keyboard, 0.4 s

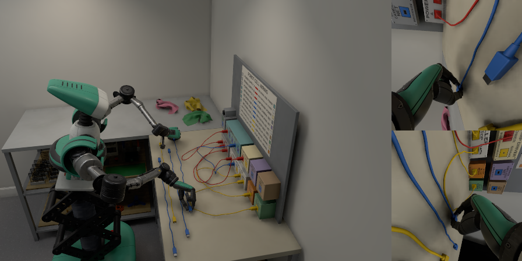R -36 1073 1177, 18 71 -68, 97 0 25, 2, tips 15 35 124, 16 59 125, 7 44 67, -10 40 60, -21 40 54. L -149 1075 1833, -11 71 70, -99 0 -16, 3, tips 15 -33 124, 16 -57 126, 6 -44 70, -10 -40 62, -21 -40 56. Base. Camera 1091, 0 48 88, 100 1 0

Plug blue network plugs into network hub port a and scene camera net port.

R> a2 r62 w22 q12 x2 thumb 0 -7 3 index -1 8 3 middle 0 1 -2 ring 0 1 -1 little -1 1 -2 L> d2 r46 s7 e13 x3 thumb -1 9 4 index -2 -8 4 middle 0 0 -3 ring 0 0 -2 little 0 0 -2
